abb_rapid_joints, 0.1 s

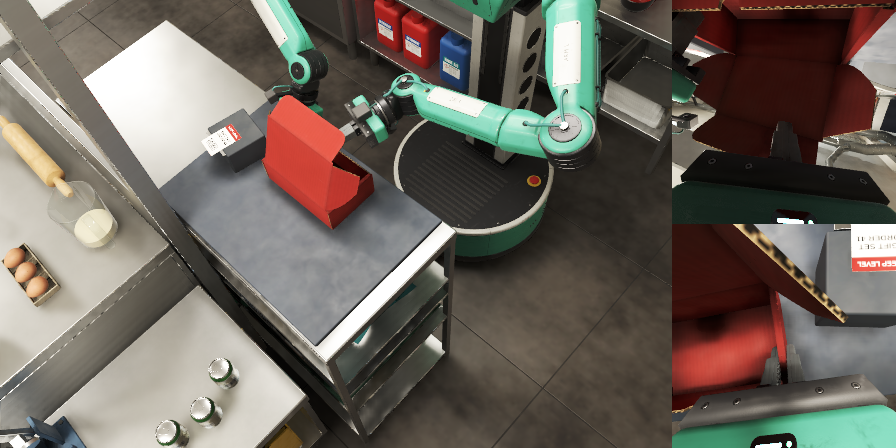R joints 99 25 -124 105 -124 56 -84, 628 -95 948, 47 1 -88, 1 -100 0, 9. L joints 76 40 -101 121 -14 -65 -83, 633 72 1084, 94 -30 -17, 31 95 1, 0. Torso joints 721. Base. Camera 1108 805 2161, -27 -45 -85, -71 69 -14
T_ROB_R: MoveAbsJ [98.7,24.7,-124.1,104.8,-123.6,56.4,-84.4], vmax, fine, tool0;
T_ROB_R: g_MoveTo 9.0;
T_ROB_L: MoveAbsJ [76.0,40.1,-101.0,121.3,-14.2,-65.1,-83.0], vmax, fine, tool0;
T_ROB_L: g_MoveTo 0.0;
Set_torso [720.6];
Set_base [0.0,0.0,0.0];

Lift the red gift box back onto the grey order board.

T_ROB_R: MoveAbsJ [98.7,24.7,-124.1,104.9,-123.6,56.5,-84.3], vmax, fine, tool0;
T_ROB_R: g_MoveTo 6.1;
T_ROB_L: MoveAbsJ [76.5,37.8,-100.4,117.0,-12.7,-62.7,-83.2], vmax, fine, tool0;
T_ROB_L: g_MoveTo 0.2;
